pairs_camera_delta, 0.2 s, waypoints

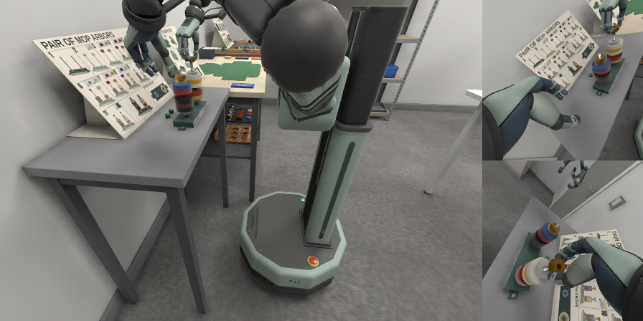R -173 -357 753, -1 82 57, -52 49 -71, 25, tips 12 18 105, 20 55 105, 6 56 105, -8 36 47. L -176 -197 480, 18 61 77, 85 30 -43, 44, tips 13 -11 104, 20 -68 106, 5 -68 105, -8 -34 55. Base. Camera 1150, 0 -82 -57

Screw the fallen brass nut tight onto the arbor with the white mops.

R: position x=+0 y=-2 z=-2 rotation rx=+0.0 ry=+0.0 rz=-0.1 grip=-15 thumb thumb_x=+0 thumb_y=+10 thumb_z=-2 index index_x=-1 index_y=-4 index_z=-1 middle middle_x=-1 middle_y=-6 middle_z=-2 ring ring_x=+0 ring_y=+0 ring_z=+0 | L: position x=+0 y=+0 z=+0 grip=-1 thumb thumb_x=+0 thumb_y=+0 thumb_z=+0 index index_x=+0 index_y=+0 index_z=+0 middle middle_x=+0 middle_y=-1 middle_z=+0 ring ring_x=+0 ring_y=+0 ring_z=+0
